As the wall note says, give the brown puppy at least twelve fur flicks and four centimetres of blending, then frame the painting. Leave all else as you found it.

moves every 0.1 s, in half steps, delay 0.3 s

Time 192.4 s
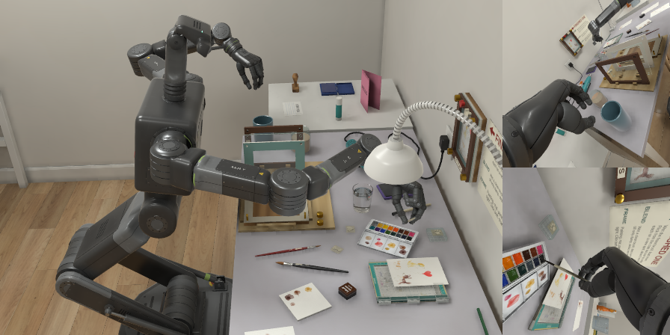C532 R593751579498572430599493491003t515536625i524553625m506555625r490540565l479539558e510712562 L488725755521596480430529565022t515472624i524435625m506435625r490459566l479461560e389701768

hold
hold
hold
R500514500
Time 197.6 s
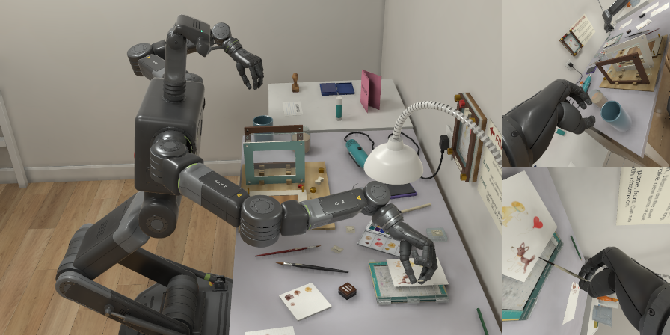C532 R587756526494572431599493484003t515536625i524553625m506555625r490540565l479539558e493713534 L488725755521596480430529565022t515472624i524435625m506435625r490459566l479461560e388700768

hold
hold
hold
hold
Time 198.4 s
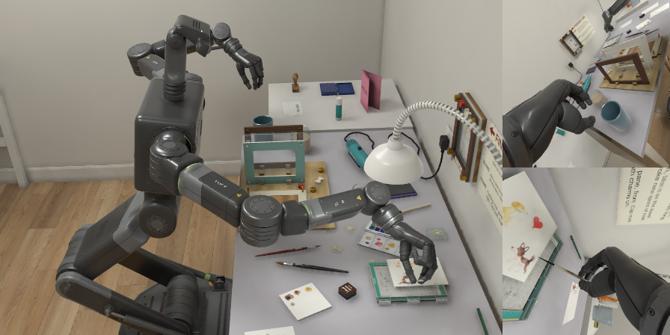C532 R587756526494572431599493485003t515536625i524553625m506555625r490540565l479539558e493713534 L488725755521596480430529565022t515472624i524435625m506435625r490459566l479461560e389700768

R498498500
hold
hold
R500506500
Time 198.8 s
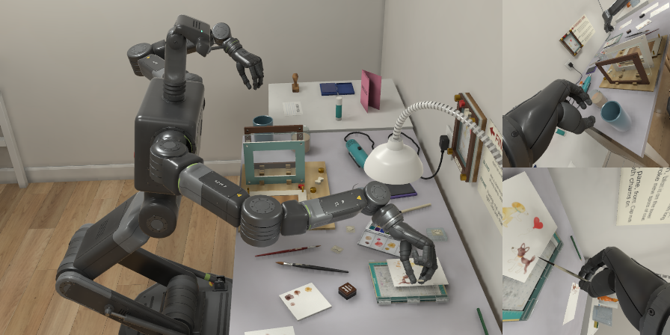C532 R587756527494572431599493485003t515536625i524553625m506555625r490540565l479539558e493713534 L488725755521596480430529565022t515472624i524435625m506435625r490459566l479461560e389700768

R500512500
R500514498
R501508494
R505504495
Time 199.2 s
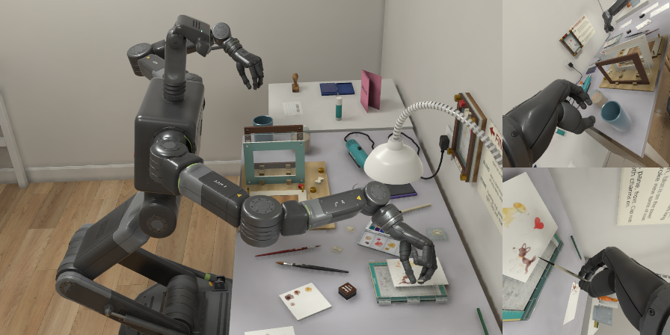C532 R587756527494572431599493484003t515536625i524553625m506555625r490540565l479539558e493713534 L487725755521596480430529565022t515472624i524435625m506435625r490459566l479461560e389700768

R507500496
R508494500
R504488499
R492492502
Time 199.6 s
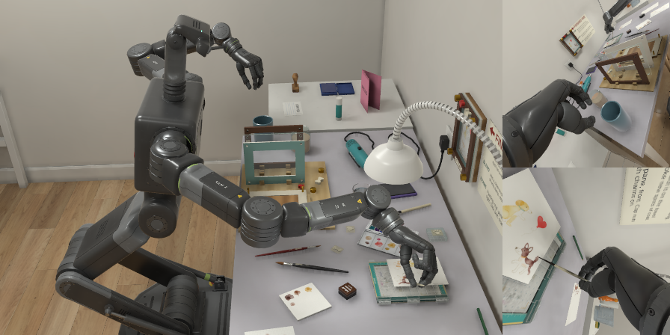C532 R588758526494572431599493484003t515536625i524553625m506555625r490540565l479539558e493714535 L487725755521596480430529565022t515472624i524435625m506435625r490459566l479461560e389700768

R482498502
R485504499
R495506495
R500504492
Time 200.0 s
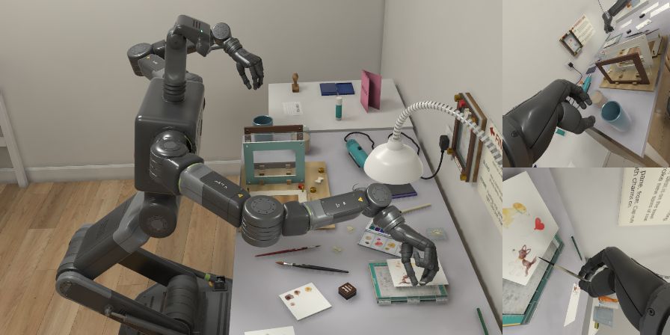C532 R587757527494572431599493485003t515536625i524553625m506555625r490540565l479539558e494714535 L488725755521596480430529565022t515472624i524435625m506435625r490459566l479461560e389700768

R502500489
R500494492
R499490496
R495492505
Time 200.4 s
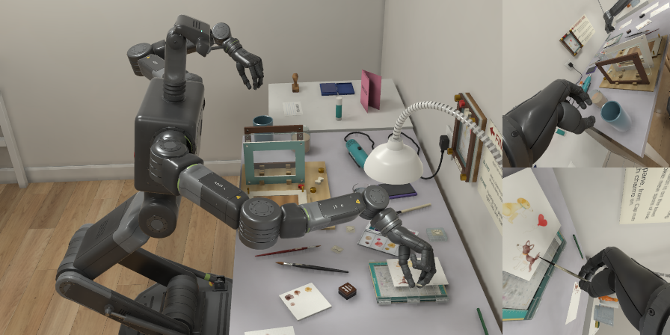C532 R586758526494572431599493485003t515536625i524553625m506555625r490540565l479539558e492714534 L488725755521596480430529565022t515472624i524435625m506435625r490459566l479461560e389700768

R493498512
R494504508
R497506497
R500506490
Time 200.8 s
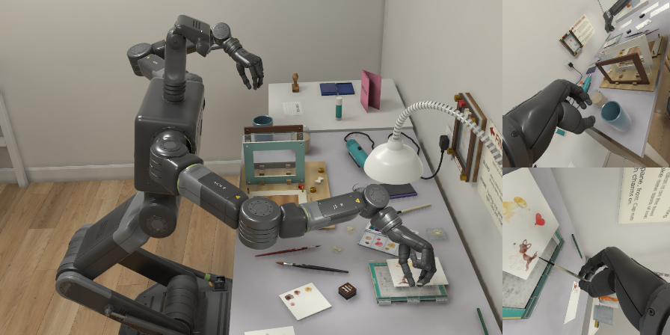C532 R586757526494572431599493485003t515536625i524553625m506555625r490540565l479539558e492714533 L487725755521596480430529565022t515472624i524435625m506435625r490459566l479461560e389700768

R500502490
R498494492
R500490498
R497492507
